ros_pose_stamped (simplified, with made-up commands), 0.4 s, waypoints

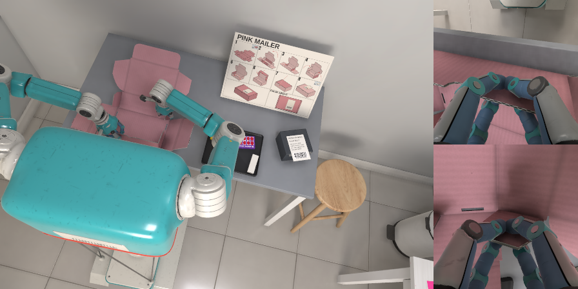R 458 -51 69, 19 -1 -98, 69 -71 14, 4, tips 0 -7 123, 7 0 123, 0 9 123, -8 0 122. L 311 116 56, -1 -32 -95, -71 67 -22, 0, tips 0 5 122, 7 0 122, 0 -9 122, -10 0 120. Base. Camera -205 -261 1256, 43 -2 -90, 18 -98 10
right_pose: {position: {x: 0.4575, y: -0.0513, z: 0.0686}, orientation: {x: 0.921, y: 0.377, z: 0.085, w: 0.042}}
right_gripper: {position: 0.0036}
right_thumb: {thumb_x: 0.0000, thumb_y: -0.0075, thumb_z: 0.1227}
right_index: {index_x: 0.0072, index_y: 0.0000, index_z: 0.1228}
right_middle: {middle_x: 0.0000, middle_y: 0.0095, middle_z: 0.1230}
right_ring: {ring_x: -0.0083, ring_y: 0.0000, ring_z: 0.1220}
left_pose: {position: {x: 0.3108, y: 0.1156, z: 0.0562}, orientation: {x: 0.381, y: -0.910, z: 0.149, w: 0.067}}
left_gripper: {position: 0.0005}
left_thumb: {thumb_x: 0.0000, thumb_y: 0.0053, thumb_z: 0.1220}
left_index: {index_x: 0.0065, index_y: 0.0000, index_z: 0.1224}
left_middle: {middle_x: 0.0000, middle_y: -0.0085, middle_z: 0.1216}
left_ring: {ring_x: -0.0096, ring_y: 0.0000, ring_z: 0.1203}
base: {forward: 0.0000, left: 0.0000, turn_left: 0.000}

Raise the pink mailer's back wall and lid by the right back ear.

right_pose: {position: {x: 0.4194, y: -0.0492, z: 0.0426}, orientation: {x: 0.907, y: 0.376, z: 0.173, w: 0.078}}
right_gripper: {position: 0.0000}
right_thumb: {thumb_x: 0.0000, thumb_y: 0.0007, thumb_z: 0.1180}
right_index: {index_x: -0.0074, index_y: 0.0000, index_z: 0.1147}
right_middle: {middle_x: 0.0000, middle_y: -0.0044, middle_z: 0.1151}
right_ring: {ring_x: 0.0026, ring_y: 0.0000, ring_z: 0.1153}
left_pose: {position: {x: 0.3155, y: 0.1169, z: 0.0490}, orientation: {x: 0.389, y: -0.908, z: 0.144, w: 0.064}}
left_gripper: {position: 0.0000}
left_thumb: {thumb_x: 0.0000, thumb_y: -0.0143, thumb_z: 0.1083}
left_index: {index_x: -0.0226, index_y: 0.0000, index_z: 0.0993}
left_middle: {middle_x: 0.0000, middle_y: 0.0182, middle_z: 0.1008}
left_ring: {ring_x: 0.0142, ring_y: 0.0000, ring_z: 0.1033}
base: {forward: -0.0004, left: 0.0000, turn_left: 0.000}
